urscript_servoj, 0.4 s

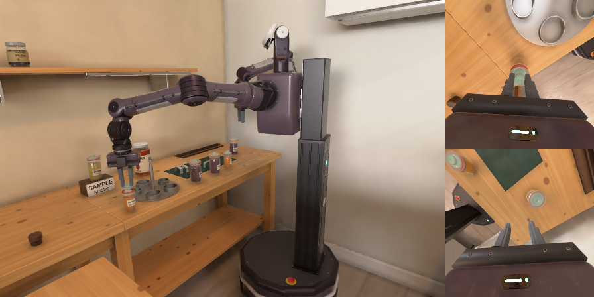R joints -27 131 35 127 -68 29 105, 391 -252 235, 0 -1 -100, 76 -65 1, 38. L joints 114 68 -134 59 -76 19 28, 454 610 115, -1 0 -100, -79 -61 1, 21. Torso joints 618. Base. Camera -374 1272 494, 50 -83 -25, -86 -50 -3
servoj([-0.4668, 2.2899, 0.6187, 2.2093, -1.1880, 0.5021, 1.8362]) # right
rq_move(167) # right
servoj([1.9901, 1.1836, -2.3411, 1.0293, -1.3249, 0.3265, 0.4865]) # left
rq_move(206) # left
set_torso([0.618])
set_base([0.000, 0.000, 0.0000])

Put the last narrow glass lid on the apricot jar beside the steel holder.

servoj([-0.4715, 2.2904, 0.6177, 2.2096, -1.1846, 0.4973, 1.8376]) # right
servoj([1.9189, 1.1879, -2.3062, 1.0233, -1.2796, 0.3209, 0.4969]) # left
rq_move(226) # left
set_torso([0.620])
set_base([0.000, 0.000, 0.0007])
